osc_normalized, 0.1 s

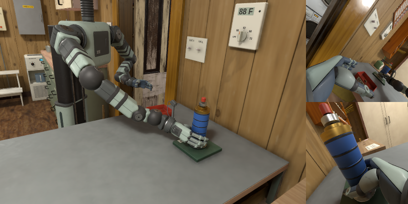R 725 -254 58, 81 49 -31, 52 -86 0, 61, tips 11 1 104, 18 75 105, 3 75 105, -10 73 102. L 338 101 107, 47 -88 -3, -88 -47 -1, 80, tips 13 7 104, 17 -86 105, 3 -86 106, -11 -86 103. Base. Camera 752 -984 470, -28 88 -37, 95 32 4

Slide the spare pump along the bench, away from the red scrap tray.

[-0.082, -0.043, 0.048, 0.000, 0.000, 0.000, -0.99, 0.001, -0.020, 0.001, 0.000, -0.007, 0.007, 0.000, 0.021, 0.000, 0.000, 0.028, -0.005, 0.000, 0.000, 0.000, 0.000, 0.000, 0.000, -0.98, 0.000, 0.000, 0.000, 0.000, 0.000, 0.000, 0.000, 0.000, 0.000, 0.000, 0.000, 0.000, 0.000, 0.000, 0.000]
